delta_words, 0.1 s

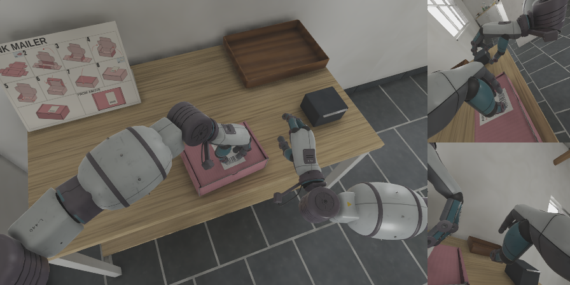R 225 703 451, -18 53 83, 7 -83 55, 34, tips 21 21 154, 21 96 155, 9 54 93. L 64 746 381, 1 100 0, -90 1 -44, 26, tips 21 -35 154, 30 -81 155, 6 -81 154. Base. Camera 1658, 1 87 50, 100 -1 0

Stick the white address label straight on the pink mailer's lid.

R left 1 up 1 near 1 tipaway 0 open 1t500500500i500500500m500500500 L left 38 up 22 near 12 tipaway 1 ccw 4 tipright 2 open 11t500507499i500493500m500492500 B500500500
